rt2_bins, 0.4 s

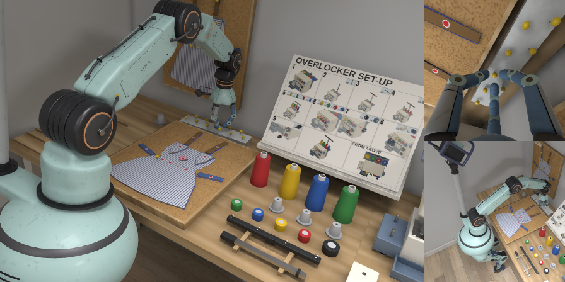R 613 -15 34, 0 1 -100, 100 -2 0, 22, tips 0 -19 147, 16 9 146, -16 9 147. Base. Camera -525 -574 668, 78 40 -49, 50 -86 9

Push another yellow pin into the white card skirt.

0 128 127 119 126 129 128 216 128 128 128 128 128 128 128 128 128 128 128 128
